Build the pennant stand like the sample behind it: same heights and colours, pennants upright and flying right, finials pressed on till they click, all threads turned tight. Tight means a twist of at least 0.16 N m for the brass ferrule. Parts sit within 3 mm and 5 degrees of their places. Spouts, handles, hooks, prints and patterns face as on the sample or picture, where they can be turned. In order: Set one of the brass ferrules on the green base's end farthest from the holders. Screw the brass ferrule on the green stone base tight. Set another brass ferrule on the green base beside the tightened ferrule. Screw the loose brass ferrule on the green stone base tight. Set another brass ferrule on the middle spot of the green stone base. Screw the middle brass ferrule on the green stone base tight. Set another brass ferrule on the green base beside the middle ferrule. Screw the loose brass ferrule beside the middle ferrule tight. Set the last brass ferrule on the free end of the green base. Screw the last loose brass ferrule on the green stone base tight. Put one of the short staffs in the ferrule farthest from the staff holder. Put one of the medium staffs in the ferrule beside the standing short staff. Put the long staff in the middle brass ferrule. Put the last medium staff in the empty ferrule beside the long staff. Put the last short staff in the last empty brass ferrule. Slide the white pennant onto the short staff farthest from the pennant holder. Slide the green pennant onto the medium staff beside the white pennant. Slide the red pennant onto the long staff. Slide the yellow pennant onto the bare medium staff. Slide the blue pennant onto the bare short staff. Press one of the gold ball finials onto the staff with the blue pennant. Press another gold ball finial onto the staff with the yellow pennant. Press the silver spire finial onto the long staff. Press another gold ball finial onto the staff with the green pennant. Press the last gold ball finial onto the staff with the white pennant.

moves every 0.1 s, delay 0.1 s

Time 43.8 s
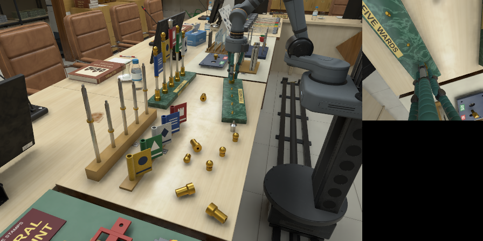C531 R569617559500600500401500515021e614507547

R500500499501556500500
R500500499501556500500
R500500499500556501500
R500500499500556501500
R500500499500556500500
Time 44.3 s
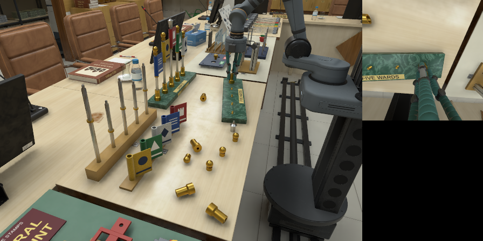C531 R569617559500600501453500588021e613506545

R500500499500556500500
R500500499500556500500
R500500499500556500500
R500500499501556500500
R500500499501556501500
